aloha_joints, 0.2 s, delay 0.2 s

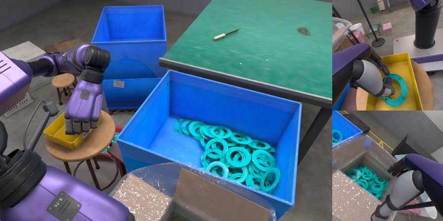R joints 133 8 -80 94 71 -98 83, 803 92 822, 0 0 -100, 100 0 0, 168, tips 26 -19 216, 37 182 218, 7 183 219, -22 184 213, -49 181 180. L joints -15 52 57 142 116 -101 -31, 308 486 565, -29 -7 -95, -34 94 3, 0, tips 29 -62 195, 31 -99 197, 11 -77 119, -17 -73 105, -38 -71 96. Torso joints 43. Camera 986 -12 1379, -30 65 -69, 91 41 -1
[-0.269, 0.911, 0.995, 2.481, 2.029, -1.759, -0.546, 0.00, 0.029, -0.062, 0.195, 0.031, -0.099, 0.197, 0.011, -0.077, 0.119, -0.017, -0.073, 0.105, -0.038, -0.071, 0.096, 2.318, 0.133, -1.392, 1.637, 1.233, -1.716, 1.450, 1.00, 0.026, -0.019, 0.216, 0.037, 0.182, 0.218, 0.007, 0.183, 0.219, -0.022, 0.184, 0.213, -0.049, 0.181, 0.180, 0.043]

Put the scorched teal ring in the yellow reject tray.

[-0.279, 0.886, 0.975, 2.486, 1.988, -1.751, -0.575, 0.00, 0.029, -0.065, 0.194, 0.032, -0.096, 0.196, 0.011, -0.077, 0.119, -0.017, -0.072, 0.105, -0.037, -0.071, 0.096, 2.318, 0.131, -1.393, 1.635, 1.233, -1.716, 1.448, 1.00, 0.026, -0.018, 0.216, 0.037, 0.182, 0.218, 0.007, 0.183, 0.219, -0.022, 0.184, 0.213, -0.049, 0.181, 0.180, 0.043]
